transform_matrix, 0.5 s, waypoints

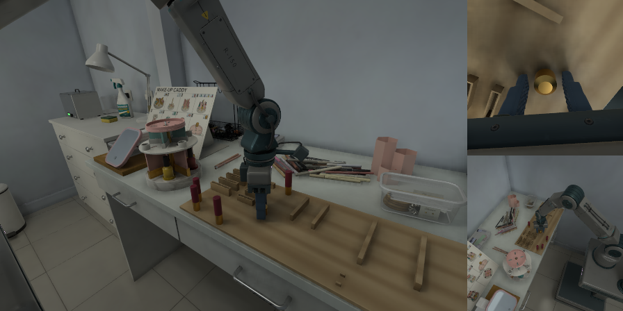R 567 -123 25, 0 -1 -100, -88 -47 0, 42. Base. Camera 177 -368 349, 72 59 -37, 61 -79 -7
matrix: 0.466 -0.885 0.003 0.567 -0.885 -0.466 -0.007 -0.123 0.008 0.001 -1.000 0.025; gripper: 0.042
base: 0.000 0.000 0.000

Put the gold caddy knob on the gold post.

matrix: 0.473 -0.881 0.005 0.567 -0.881 -0.473 -0.007 -0.122 0.009 -0.001 -1.000 0.025; gripper: 0.002
